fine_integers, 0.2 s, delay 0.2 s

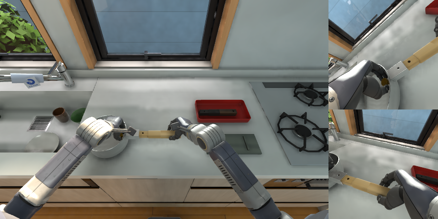R 478 -29 62, 2 48 -88, 100 -3 1, 23, tips 15 28 124, 24 66 125, 6 66 125, -10 43 56, -22 42 51. L 473 192 62, 1 0 -100, -100 0 -1, 16, tips 15 -31 124, 24 -62 125, 6 -63 126, -10 -43 56, -22 -42 50. Base. Camera 110 1 671, 64 0 -77, 0 -100 0
47812,-2875,6208,-19723,-19157,-5142,2262,1500,2850,12398,2379,6592,12493,576,6631,12477,-1000,4313,5596,-2186,4162,5105,47255,19191,6246,-22192,22151,-23,1639,1452,-3077,12402,2359,-6162,12494,589,-6270,12587,-1004,-4270,5591,-2172,-4164,5047,0,0,0

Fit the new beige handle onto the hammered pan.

47732,-2109,6267,-19720,-19147,-5163,763,1591,4938,11707,2261,5588,12206,544,5594,12090,-1009,4337,5566,-2149,4167,5121,47246,19166,6270,-22191,22151,-21,145,1552,-4315,12078,2257,-5674,12275,564,-5543,12320,-1040,-4216,5574,-2101,-4086,5097,-12,8,-2
